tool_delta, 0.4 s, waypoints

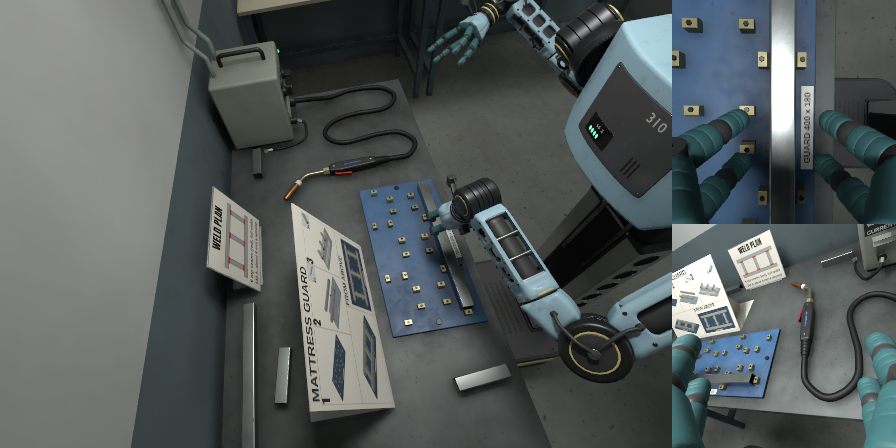R 265 578 932, -78 40 -49, -31 43 85, 112, tips 19 -66 131, 19 66 131, -19 66 131, -19 -66 131. L 220 755 469, -2 94 34, 99 -3 14, 48, tips 19 32 131, 19 -32 131, -19 -33 131, -19 32 131. Base. Camera 1668, -8 84 54, 100 9 0

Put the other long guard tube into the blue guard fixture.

R500500499 L501501500500500500501t500500500i500500500m500501500r500500500 B503502495
